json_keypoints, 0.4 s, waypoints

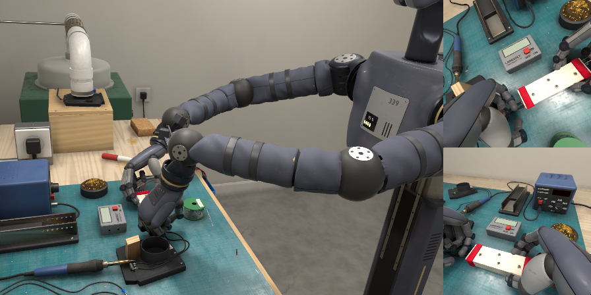R 690 -99 22, 0 59 -81, 100 1 1, 30, tips 15 24 124, 23 68 125, 6 69 125, -10 43 56, -22 42 51. L 663 15 11, -40 -22 -89, -91 -4 42, 5, tips 17 -32 106, 18 -61 107, 7 -44 74, -10 -40 66, -21 -39 60. Camera 860 744 533, -36 -85 -39, -93 35 9
{"right": {"points": [690.1, -168.8, 119.2, 665.1, -98.8, 21.8, 714.8, -98.3, 22.1], "thumb": [14.7, 23.8, 123.9], "index": [23.3, 68.4, 125.2], "middle": [5.7, 68.8, 125.0], "ring": [-10.4, 43.0, 56.0], "little": [-22.0, 41.6, 51.0]}, "left": {"points": [710.9, 40.9, 117.9, 651.5, 14.3, 16.3, 674.1, 15.3, 5.9], "thumb": [17.3, -32.2, 106.5], "index": [18.1, -60.7, 107.1], "middle": [6.7, -43.6, 74.3], "ring": [-9.9, -40.2, 66.3], "little": [-21.4, -39.2, 59.8]}}

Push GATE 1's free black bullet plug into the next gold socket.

{"right": {"points": [690.1, -159.3, 114.2, 671.7, -89.2, 17.0, 706.5, -88.7, 16.9], "thumb": [18.7, 57.7, 111.8], "index": [21.5, 51.2, 120.0], "middle": [6.0, 53.0, 118.3], "ring": [-10.8, 42.6, 55.6], "little": [-21.6, 41.6, 50.9]}, "left": {"points": [710.2, 24.5, 117.4, 649.5, -2.1, 16.5, 672.9, -1.5, 5.6], "thumb": [17.0, -32.1, 106.4], "index": [17.8, -62.4, 108.5], "middle": [6.7, -43.7, 74.5], "ring": [-10.0, -40.2, 65.9], "little": [-21.5, -39.5, 59.2]}}
